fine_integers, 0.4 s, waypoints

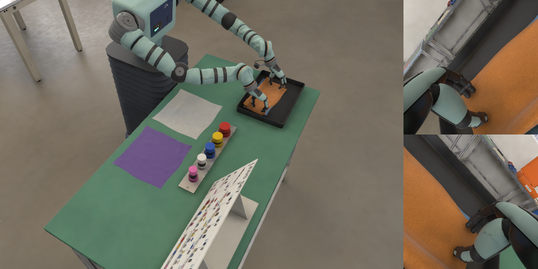R 667 -42 21, 1 0 -100, 100 -5 1, 36, tips 13 15 104, 17 63 105, 3 63 105. L 678 153 20, 0 0 -100, -100 5 0, 37, tips 13 -15 104, 18 -64 105, 3 -65 106. Base. Camera 982 -1134 1103, -33 56 -76, 87 50 0
66719,-4197,2066,22784,21598,112,3583,1288,1473,10421,1732,6313,10523,333,6319,10513,67794,15331,2023,-21649,22762,3,3724,1253,-1473,10439,1763,-6435,10505,337,-6477,10564,0,0,0

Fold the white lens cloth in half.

66366,-4429,4661,22782,21598,118,3707,1287,1356,10422,1732,6411,10523,336,6521,10511,67470,15356,4705,-21651,22756,-6,3641,1262,-1382,10438,1760,-6483,10547,336,-6396,10572,-1,27,2
